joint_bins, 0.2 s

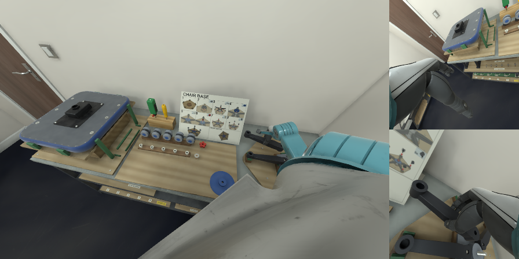R joints -23 25 42 103 13 -66 38, 238 -626 131, 1 0 -100, 43 -90 0, 26, tips 16 26 124, 22 67 125, 5 69 125. L joints -8 54 30 129 58 -89 17, 366 422 349, 0 0 -100, -100 0 0, 96, tips 15 12 123, 21 -106 124, 4 -106 125. Torso joints 444. Base. Head -34 48. Camera 95 -44 719, 55 -37 -74, -56 -83 0

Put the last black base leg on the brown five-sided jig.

150 131 137 101 104 113 155 32 128 128 128 128 128 128 128 128 128 128 128 128 128 128 128 128 255 128 128 128 128 128 128 128 128 128 128 128 128 128 128 128
